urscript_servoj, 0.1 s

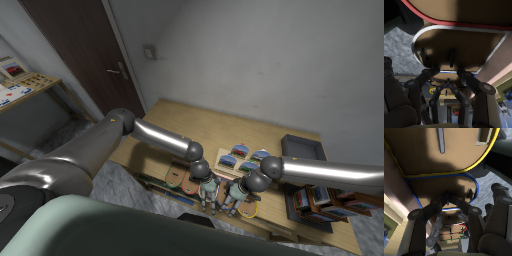R joints 71 47 -112 124 -51 -25 -16, 322 -132 33, -1 24 -97, -99 14 5, 0, tips 0 -10 143, 23 87 140, 0 6 146, -23 85 141. L joints 69 19 -109 111 -47 -23 -20, 328 -64 34, -4 -38 -92, 99 -15 2, 34, tips 0 27 146, 23 -102 129, 0 -24 147, -23 -103 129. Torso joints 821. Base. Head 11 50. Camera 130 14 743, 63 13 -77, 19 -98 0
servoj([1.2343, 0.8266, -1.9584, 2.1672, -0.8902, -0.4386, -0.2738]) # right
rq_move(255) # right
set_thumb([0.000, -0.010, 0.143]) # right
set_index([0.023, 0.087, 0.140]) # right
set_middle([0.000, 0.006, 0.146]) # right
set_ring([-0.023, 0.085, 0.141]) # right
servoj([1.2031, 0.3394, -1.9102, 1.9294, -0.8243, -0.4089, -0.3440]) # left
rq_move(187) # left
set_thumb([0.000, 0.027, 0.146]) # left
set_index([0.023, -0.102, 0.129]) # left
set_middle([0.000, -0.024, 0.147]) # left
set_ring([-0.023, -0.103, 0.129]) # left
set_torso([0.821])
set_base([0.000, 0.000, 0.0000])
set_head([0.1962, 0.8724])

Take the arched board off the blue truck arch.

servoj([1.2390, 0.8313, -1.9563, 2.1765, -0.8957, -0.4403, -0.2680]) # right
set_thumb([0.000, 0.018, 0.125]) # right
set_index([0.023, 0.081, 0.144]) # right
set_middle([0.000, -0.036, 0.110]) # right
set_ring([-0.023, 0.079, 0.144]) # right
servoj([1.1996, 0.3384, -1.9132, 1.9262, -0.8223, -0.4112, -0.3465]) # left
rq_move(182) # left
set_thumb([0.000, 0.026, 0.145]) # left
set_index([0.023, -0.103, 0.129]) # left
set_middle([0.000, -0.027, 0.148]) # left
set_base([0.000, 0.000, -0.0005])
